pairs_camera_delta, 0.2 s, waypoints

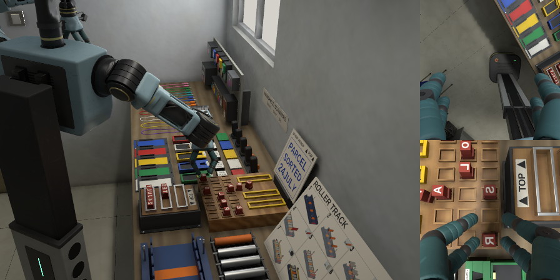R -23 119 1527, 6 100 4, -98 7 -17, 30, tips 19 -23 131, 19 23 131, -19 23 131, -19 -22 131. L -520 -339 1498, -2 87 49, 91 22 -36, 112, tips 19 66 131, 19 -66 131, -19 -66 131, -19 66 131. Base. Camera 911, 2 -87 -49

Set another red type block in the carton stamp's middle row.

R: position x=+1 y=+0 z=+0 rotation rx=+0.1 ry=-0.1 rz=-0.1 grip=+1 thumb thumb_x=+0 thumb_y=+0 thumb_z=+0 index index_x=+0 index_y=+0 index_z=+0 middle middle_x=+0 middle_y=+0 middle_z=+0 ring ring_x=+0 ring_y=+0 ring_z=+0 | L: position x=+0 y=+0 z=+0
